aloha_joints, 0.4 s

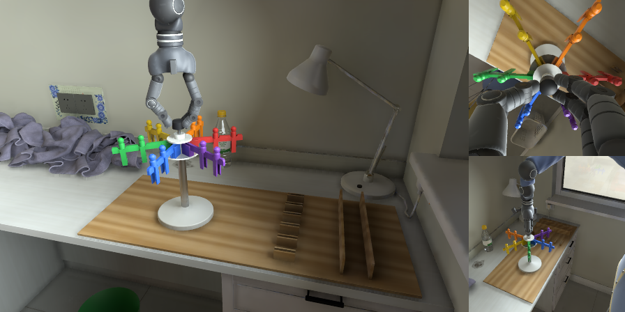R joints 113 43 -125 116 -66 7 -139, 685 -265 298, 0 0 -100, 47 -88 0, 21, tips 0 -23 176, 15 21 178, -15 21 178. Torso joints 850. Base. Camera -56 -615 558, 88 24 -41, 25 -97 -1
[1.980, 0.758, -2.186, 2.026, -1.150, 0.117, -2.423, 0.14, 0.000, -0.023, 0.176, 0.015, 0.021, 0.178, -0.015, 0.021, 0.178, 0.850, 0.000, 0.000, 0.000]

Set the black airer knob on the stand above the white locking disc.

[1.965, 0.758, -2.189, 2.023, -1.143, 0.103, -2.425, 0.04, 0.000, -0.012, 0.173, 0.015, 0.013, 0.175, -0.015, 0.012, 0.175, 0.850, 0.000, 0.000, 0.000]
